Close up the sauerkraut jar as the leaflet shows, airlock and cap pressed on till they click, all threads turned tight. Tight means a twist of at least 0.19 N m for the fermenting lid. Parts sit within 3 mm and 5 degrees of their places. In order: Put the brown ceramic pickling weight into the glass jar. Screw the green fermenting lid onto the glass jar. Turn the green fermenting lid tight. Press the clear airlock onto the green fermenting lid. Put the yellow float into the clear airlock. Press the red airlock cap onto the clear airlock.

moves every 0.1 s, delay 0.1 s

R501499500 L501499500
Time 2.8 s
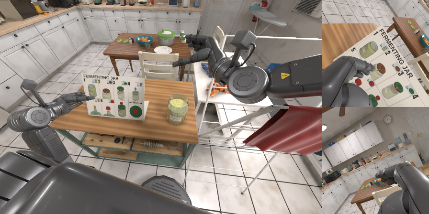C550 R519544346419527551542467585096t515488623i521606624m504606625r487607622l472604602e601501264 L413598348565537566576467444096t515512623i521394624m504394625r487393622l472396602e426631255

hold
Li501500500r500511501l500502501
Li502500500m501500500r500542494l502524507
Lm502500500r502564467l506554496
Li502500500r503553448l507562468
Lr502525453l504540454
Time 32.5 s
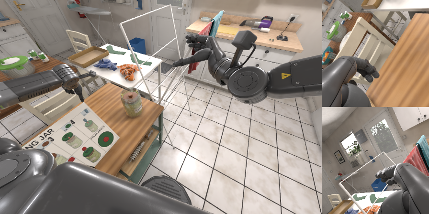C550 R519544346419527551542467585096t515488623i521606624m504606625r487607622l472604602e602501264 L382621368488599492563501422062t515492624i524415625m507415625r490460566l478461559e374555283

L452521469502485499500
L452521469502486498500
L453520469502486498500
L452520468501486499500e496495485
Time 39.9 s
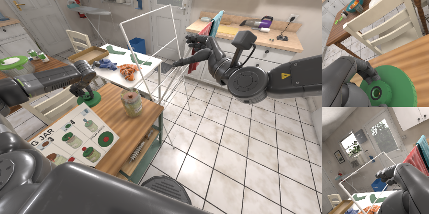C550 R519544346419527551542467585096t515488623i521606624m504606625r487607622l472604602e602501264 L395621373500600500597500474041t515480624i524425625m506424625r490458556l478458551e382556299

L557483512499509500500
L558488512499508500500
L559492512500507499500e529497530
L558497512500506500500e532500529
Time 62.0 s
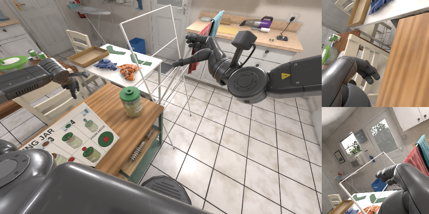C550 R519544346419527551542467585096t515488623i521606624m504606625r487607622l472604602e602501264 L379614369478597487539497408052t515487624i524420625m506419625r490459566l479461560e372552279

L484509484499479503500
L484510484499480503500
L484510484499480504500
L485510484499479504500
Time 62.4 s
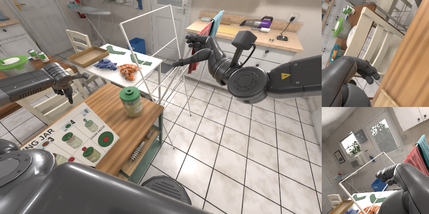C550 R519544346419527551542467585096t515488623i521606624m504606625r487607622l472604602e602501264 L372619363479596480564498423052t515487624i524420625m506419625r490459566l479461560e372553280

L485510483499479503500
L485511483498480502500
L485512483497479502500
L486513483497479501500
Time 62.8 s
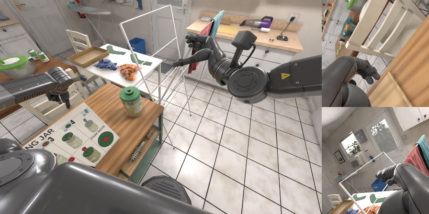C550 R519544346419527551542467585096t515488623i521606624m504606625r487607622l472604602e602501264 L366623356482594472583500445052t515487624i524420625m506419625r490459566l479461560e373554282

L486513482497479501500
L486513482497480501500
L487513481497480501500
L488514481497479500500
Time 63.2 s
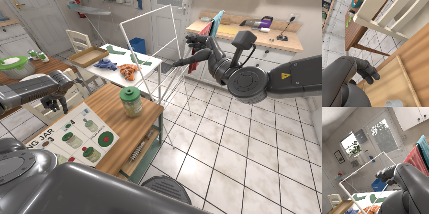C550 R519544346419527551542467585096t515488623i521606624m504606625r487607622l472604602e602501264 L360629349490593464596499471052t515487624i524420625m506419625r490459566l479461560e374556285

L488515481497479500500e503503509
L488515481497479501500
L489514482497480501500
L490516480497480501500
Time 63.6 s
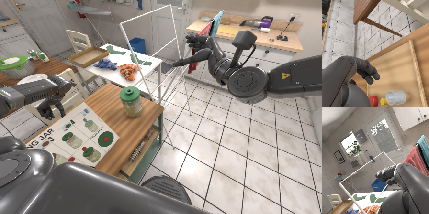C550 R519544346419527551542467585096t515488623i521606624m504606625r487607622l472604602e602501264 L356636341501591460600499500052t515487624i524420625m506419625r490459566l479461560e376558288

L490515481497480500500
L490515481497480500500
L491512484498483501500
L493509487498487501500
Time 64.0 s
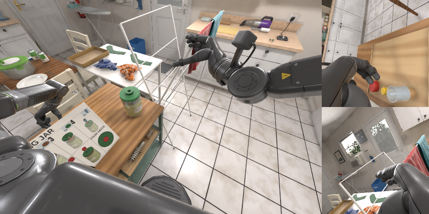C550 R519544346419527551542467585096t515488623i521606624m504606625r487607622l472604602e602501264 L351642334513590457596500528052t515487624i524420625m506419625r490459566l479461560e378561291

L497505492499492500500
hold
L501499499
hold
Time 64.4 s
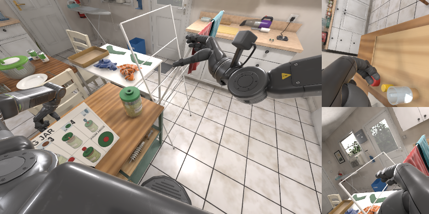C550 R519544346419527551542467585096t515488623i521606624m504606625r487607622l472604602e602501264 L350645331517589458593500537052t515487624i524420625m506419625r490459566l479461560e379563292

hold
L501508498
L502519496500501500500
L503526495
L502526495t500497500i500503500m500503500
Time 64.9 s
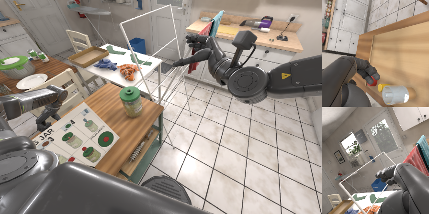C550 R519544346419527551542467585096t515488623i521606624m504606625r487607622l472604602e602501264 L351650331516589457593500536052t515487624i524420625m506419625r490459566l479461560e379565293

L502521496t500492500i500508500m500508500
L502514497t500488500i500512500m500512500
L502507498t500489500i500512500m500512500
Lt500499500i499500500m500501500
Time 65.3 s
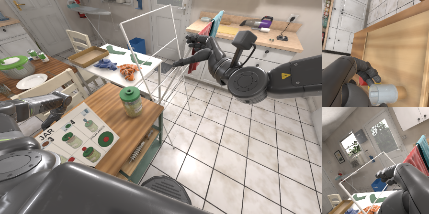C550 R519544346419527551542467585096t515488623i521606624m504606625r487607622l472604602e602501263 L351658329516589457593500536035t515478624i524429625m506428625r490459566l479461560e382569295

Lt500492498i499502499m500503498r500500498l500499498
Lt502482495i499506498m500507497r500500497l500500497
Lt502476493i499511497m500511496l501500497
Lt502478494r500500497l501500497
Lt502478494i498513497m500513496r500500497
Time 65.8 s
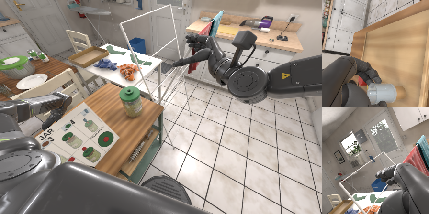C550 R519544346419527551542467585096t515488623i521606624m504606625r487607622l472604602e602501264 L351658329516589458593500536031t515475624i524430625m506429625r490459564l479461557e382569295

Ll500500498
Lt502477493i499512497r500500497l500500498
Ll500500498
hold
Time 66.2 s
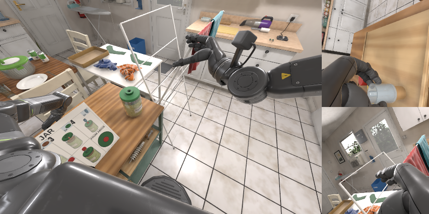C550 R519544346419527551542467585096t515488623i521606624m504606625r487607622l472604602e602501264 L351658329516589458593500536031t515476624i524431625m506430625r490460561l479461555e382569295

L501498499r500499497l500499498
L501491499
L501483499
L501476499r499499498l500499499
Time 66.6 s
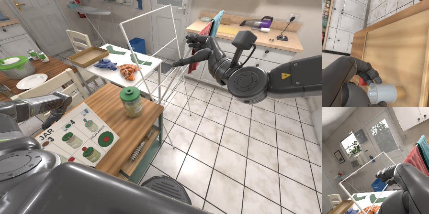C550 R519544346419527551542467585096t515488623i521606624m504606625r487607622l472604602e602501263 L351657329516589457593500536031t515476624i524431625m506430625r491459558l479460552e381569295

L502473502500501500500
L507475514500505500500
L514480529500511500500
L521484542500516500500
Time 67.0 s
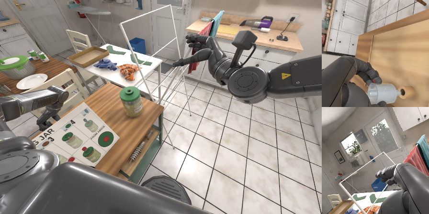C550 R519544346419527551542467585096t515488623i521606624m504606625r487607622l472604602e602501264 L352648331515589457594500533031t515476624i524431625m506430625r490458556l478459551e379564293

L523484549500518500500e517504524
L526483551500519500500e520502527
L528482550501519500500e520500526
L531479546501520500500
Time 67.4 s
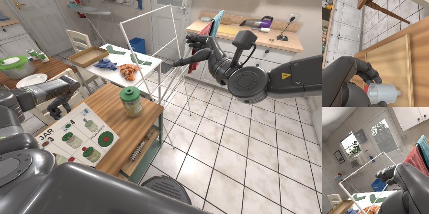C550 R519544346419527551542467585096t515488623i521606624m504606625r487607622l472604602e602501263 L360641350505589455599500510031t515476624i524431625m506430625r490458556l478459551e385566301

L534477542501521501500
L537475536501521500500
L540473532501521500500
L542471527501520500500
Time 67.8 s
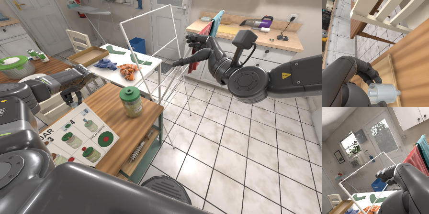C550 R519544346419527551542467585096t515488623i521606624m504606625r487607622l472604602e602501263 L373633367492590456598500482031t515476624i524431625m506430625r490458556l478459551e391564309

L545470524500520500500t503476493i498511497r500499500l500499500
L546469522500520500500
L547468521500520500500e511488511
L547469520501520499500
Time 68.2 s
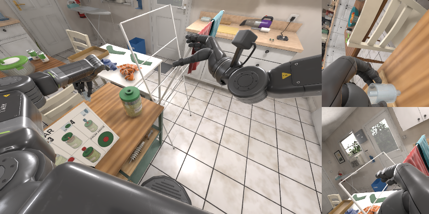C550 R519544346419527551542467585096t515488623i521606624m504606625r487607622l472604602e602501263 L390621378480590460589500455031t516476624i524431625m506430625r490458556l478458551e395561313

L548471518501520499500
L548475515500520499500
L549478512500521500500
L551482508500521500500
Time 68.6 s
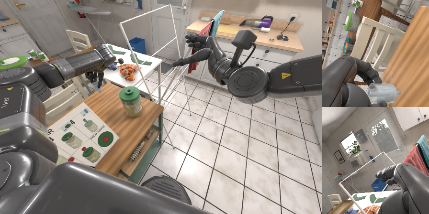C550 R519544346419527551542467585096t515488623i521606624m504606625r487607622l472604602e601500263 L408610387471590468573500432031t516476624i524431625m506430625r490457556l478458551e400557317

L554486504501520500500e513494509
L557491500501520499500e513495509
L558496496500520499500e514497509
L555502492500518499500
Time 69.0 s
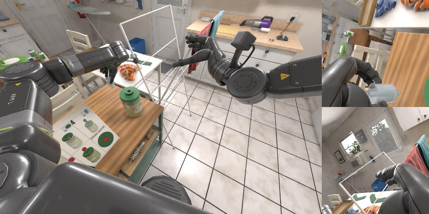C550 R519544346419527551542467584096t515488623i521606624m504606625r487607622l472604602e601501263 L429605390463590479551500414031t516476624i524431625m506430625r490457556l478458551e405555321

L549502491500515499500
L537504492500511500500
L525503493500508500500
L511501496
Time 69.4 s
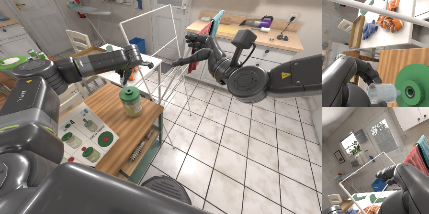C550 R519544346419527551542467585096t515488623i521606624m504606625r487607622l472604602e601500263 L448606387459590487530500405031t516476624i524431625m506430625r490457556l478458551e410556324

hold
hold
L501498498
hold
L501501499
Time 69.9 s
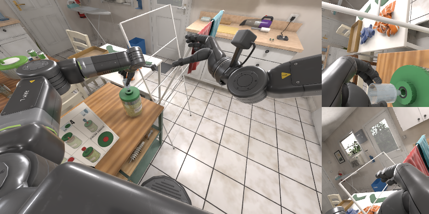C550 R519544346419527551542467585096t515488623i521606624m504606625r487607622l472604602e601500263 L451607386459591488528500404031t516476624i524431625m506430625r490457556l478458551e411557325

L501506499
L501511499
L500513499
L500514499
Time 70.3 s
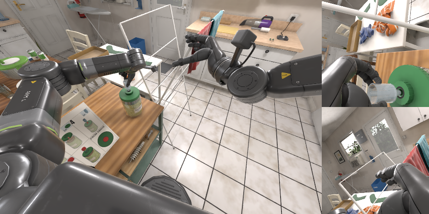C550 R519544346419527551542467585096t515488623i521606624m504606625r487607622l472604602e601500263 L451609386459591488528500404031t516476624i524431625m506430625r490457556l478458551e412558325

L500514499
L501513498
L501511498
L501508499e502500501
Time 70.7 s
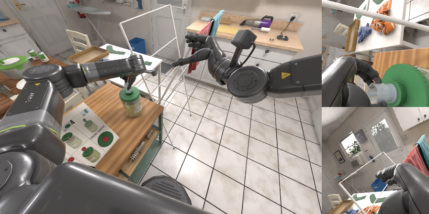C550 R519544346419527551542467585096t515488623i521606624m504606625r487607622l472604602e601500263 L451615387459591488528500404031t516476624i524431625m506430625r490457556l478458551e412560325

L501510498
L500511498499501500500
L500511498
L499507498
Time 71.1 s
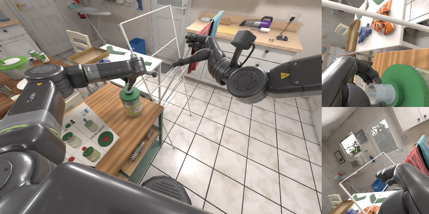C550 R519544346419527551542467584096t515488623i521606624m504606625r487607622l472604602e601501264 L451617388459591489528501404030t514476624i524431625m506430625r490457556l478458551e412560326

L500502498
L500499498
L500496498t503476493
L500494498
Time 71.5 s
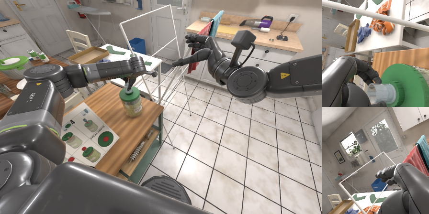C550 R519544346419527551542467585096t515488623i521606624m504606625r487607622l472604602e601501264 L451616387459591489527500404031t515476624i524431624m506430625r490457556l478458551e412560325

hold
hold
hold
L501497499t500488497i499506499m500506498
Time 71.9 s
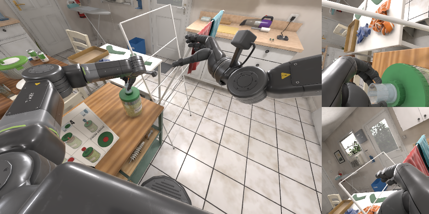C550 R519544346419527551542467585096t515488623i521606624m504606625r487607622l472604602e601500263 L451616386459591488527499404031t516476624i524431625m506430625r490457556l478458551e412560324

L501498499t500501500i500501500m500501500
Li500499500m500499500
Lt500501500i500498500m500498500
Lt500501500i500498500m500498500
L501497498t500502500i500497500m500497500
L501491498t500506500i500494500m500495500r500501502l501502502
L500483499t500501500i499500500m500501500r500503503l500501503
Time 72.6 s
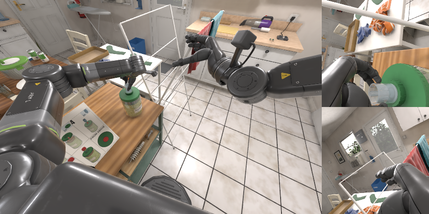C550 R519544346419527551542467585096t515488623i521606624m504606625r487607622l472604602e601500263 L451615387459591488527500404038t516479624i525427625m506426625r490457556l478458551e412560325

L496474500500498500500i499501500m500502500r500502506l501502506
L489470501501495499500t499497500r500501504l500500504
L473475503501489498500r500500503l500501502
L457485506501484498500r500500502l500500502e484493491
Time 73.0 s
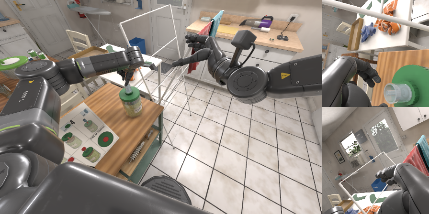C550 R519544346419527551542467585096t515488623i521606624m504606625r487607622l472604602e601500263 L448606387461591487531500405038t515480624i524427625m506427625r490460562l478460556e410557324

L447490508502480498500r500500502e482494489
L446491508502480497500r500500502e485496490
L446492505502479497500r500500502l501500501e486498491
L449495502502479497500r500500502e488499492
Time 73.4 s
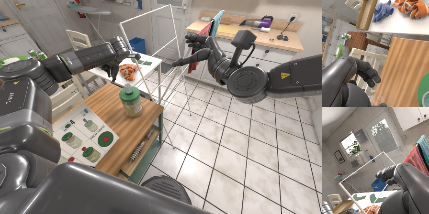C550 R519544346419527551542467585096t515488623i521606624m504606625r487607622l472604602e601501263 L428602390469593479555500417037t515479624i524427625m506427625r490460564l478460558e404555321

L452502497502479498500e488502491
L453504493503479498500l500501501
L455510488503480499500
L458515484504480499500
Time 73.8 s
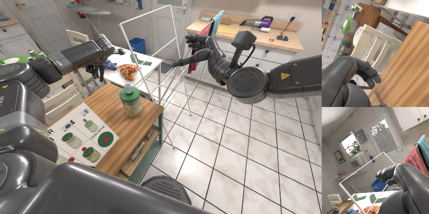C550 R519544346419527551542467585096t515488623i521606624m504606625r487607622l472604602e601501263 L408604389479595475577500436037t515479624i524427625m506427625r490460566l479461559e399555317

L461519479504480500500
L462523475504479500500
L464526472503479500500
L465528470504479499500
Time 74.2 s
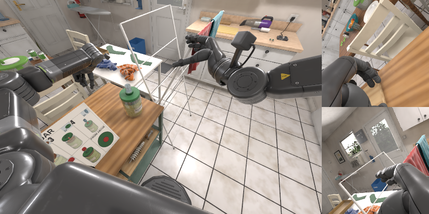C550 R519544346419527551542467585096t515488623i521606624m504606625r487607622l472604602e602501263 L393612381487596475592502461037t515479624i524427625m506427625r490460566l478461559e392558311

L464529470504480499500
L464529470504480499500
L464528470503479500500
L466528469503479500500
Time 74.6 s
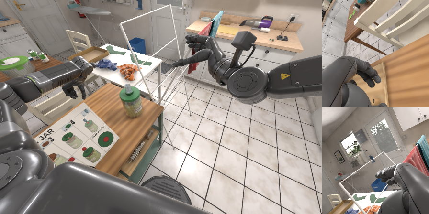C550 R519544346419527551542467585096t515488623i521606624m504606625r487607622l472604602e602501264 L379625370496597477599502488037t515479624i524427625m506427625r490460566l478461559e386561303

L467527468504479500500
L468526465504479499500
L470524463504480499500
L473522463503480499500
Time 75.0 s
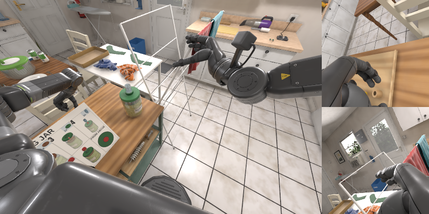C550 R519544346419527551542467585096t515488623i521606624m504606625r487607622l472604602e602501263 L365636357502598482598501518037t515479624i524427625m506427625r490460566l478461559e381562297

L476519464503479501500
L481516467503479502500
L484514469503480502500
L486512470502480502500
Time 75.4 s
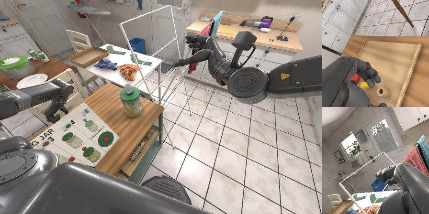C550 R519544346419527551542467585096t515488623i521606624m504606625r487607622l472604602e602501264 L356645344506599488589501545037t515479624i524427625m506427625r490460566l478461559e378562291

L488511470502480503500
L488511468502479503500
L489510467502479503500
L490509466502480503500
